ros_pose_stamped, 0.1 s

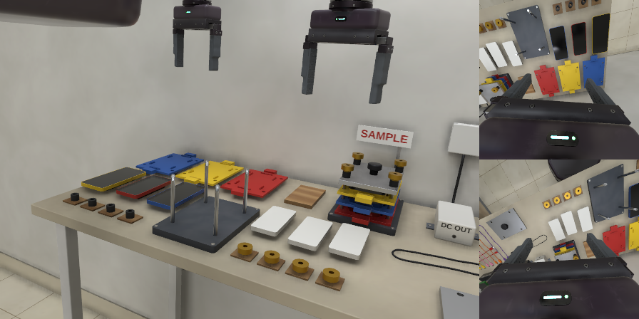R 443 -183 301, 0 0 -100, 0 100 0, 110. L 461 194 321, 0 0 -100, 0 100 0, 110. Base. Camera -114 -486 354, 71 65 -28, 69 -72 6
right_pose: {position: {x: 0.4430, y: -0.1826, z: 0.3012}, orientation: {x: 0.000, y: -1.000, z: 0.000, w: 0.001}}
right_gripper: {position: 0.1100}
left_pose: {position: {x: 0.4610, y: 0.1944, z: 0.3208}, orientation: {x: 0.000, y: -1.000, z: 0.000, w: 0.001}}
left_gripper: {position: 0.1100}
base: {forward: 0.0000, left: 0.0000, turn_left: 0.000}

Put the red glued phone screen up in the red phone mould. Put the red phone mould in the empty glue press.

right_pose: {position: {x: 0.4434, y: -0.1824, z: 0.3016}, orientation: {x: 0.000, y: -1.000, z: 0.000, w: 0.001}}
left_pose: {position: {x: 0.4614, y: 0.1946, z: 0.3211}, orientation: {x: 0.000, y: -1.000, z: 0.000, w: 0.001}}
